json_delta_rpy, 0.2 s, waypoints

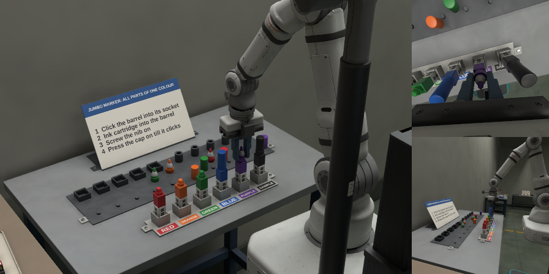R 428 32 113, 0 -1 -100, -10 -99 1, 23. Base. Camera -820 907 1036, 74 -45 -49, -52 -85 -1

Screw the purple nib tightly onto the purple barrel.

{"arm": {"position": {"x": -0.1, "y": 0.3, "z": -1.2}, "rotation": {"roll": 0.7, "pitch": -0.3, "yaw": -32.8}, "grip": 0.15}}
